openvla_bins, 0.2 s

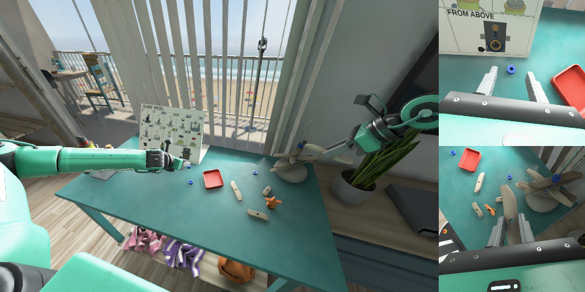R 358 17 474, -37 44 82, 71 -44 55, 24. L -189 86 763, 30 15 94, 91 25 -33, 52. Base. Head 17 36. Camera 601, -1 -79 -61

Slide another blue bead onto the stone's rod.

128 108 132 128 151 146 0 128 128 128 128 127 127 120 128 128 128 128 128
